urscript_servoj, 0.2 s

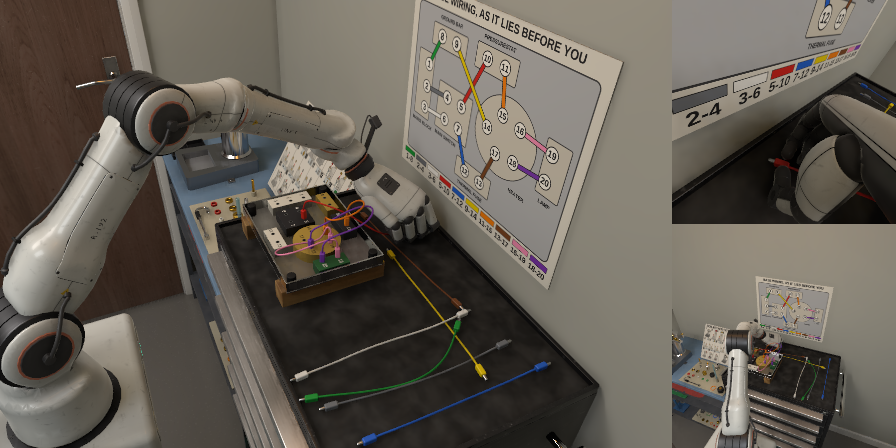R joints -22 39 82 -68 60 110, 796 153 -3, 32 11 -94, 41 -91 3, 2, tips 25 50 153, 26 85 156, 9 62 105, -14 57 93, -30 55 85. Torso joints 527. Base. Camera 238 -651 740, 34 72 -60, 91 -42 0
servoj([-0.3876, 0.6797, 1.4291, -1.1950, 1.0436, 1.9172])
rq_move(251)
set_thumb([0.025, 0.050, 0.153])
set_index([0.026, 0.085, 0.156])
set_middle([0.009, 0.062, 0.105])
set_ring([-0.014, 0.057, 0.093])
set_little([-0.030, 0.055, 0.085])
set_torso([0.527])
set_base([0.000, 0.000, 0.0000])

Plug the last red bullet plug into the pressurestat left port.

servoj([-0.3880, 0.6853, 1.4289, -1.1981, 1.0427, 1.9215])
rq_move(255)
set_thumb([0.025, 0.052, 0.155])
set_index([0.026, 0.080, 0.157])
set_ring([-0.014, 0.057, 0.094])
set_base([0.000, 0.000, -0.0002])
